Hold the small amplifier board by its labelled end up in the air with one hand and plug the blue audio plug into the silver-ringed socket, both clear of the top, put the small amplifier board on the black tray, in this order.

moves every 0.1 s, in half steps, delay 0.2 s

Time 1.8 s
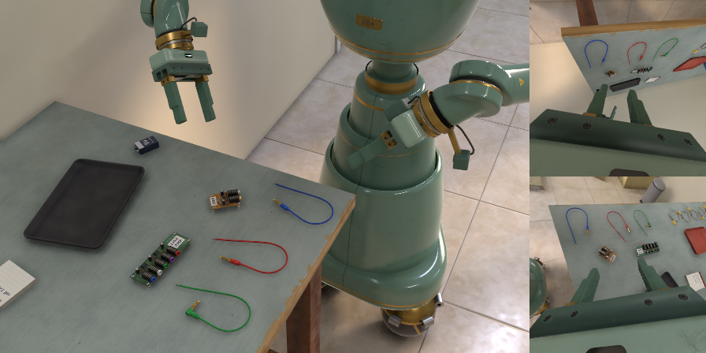C541 R461671482523571434444454431068e456641592 L530666444427568511451460422036e630642478

R504502493
L501498502498500499500
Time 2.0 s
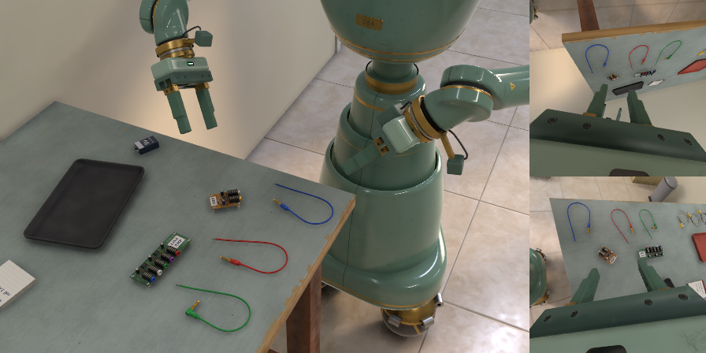C541 R462672478524575438450455426068e455638584 L529668444430570513448462424036e627641477

hold
hold
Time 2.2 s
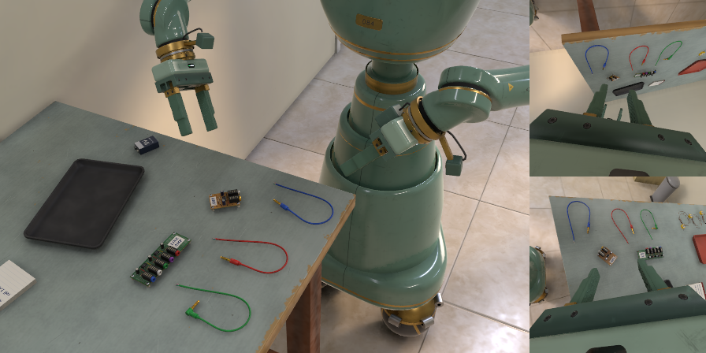C541 R462672478524575439451455426068e455638583 L529668444430570512448462424036e626641477

hold
L500498500
Re503506497
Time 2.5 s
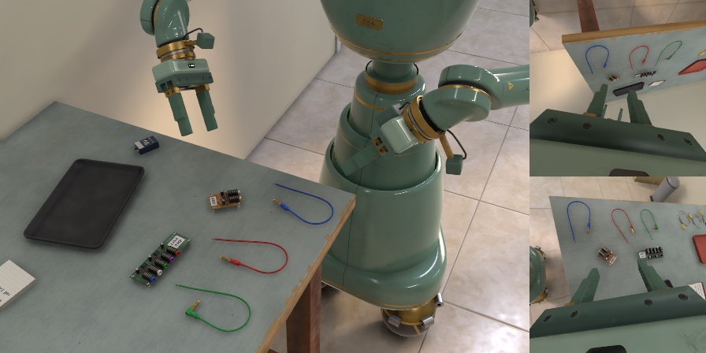C541 R462672478524575439451455426068e455638583 L529668444430571512448461424036e626641477

R500498500 L500498500
Re497512497 Le502510494
R500496500e490514497 Le503514490
